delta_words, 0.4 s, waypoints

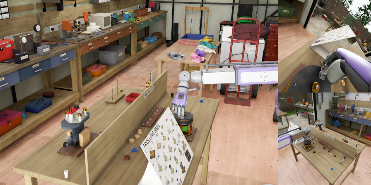R 248 764 1596, 0 100 0, -34 0 -94, 13, tips 15 33 122, 24 63 123, 6 61 123, -9 32 78, -18 32 71. Base. Camera 907, 0 36 93, 100 0 0

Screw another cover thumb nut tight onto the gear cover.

R left 1 up 1 cw 29 close 1t500500500i500499500m500501500r500500500l501500501 B500500500
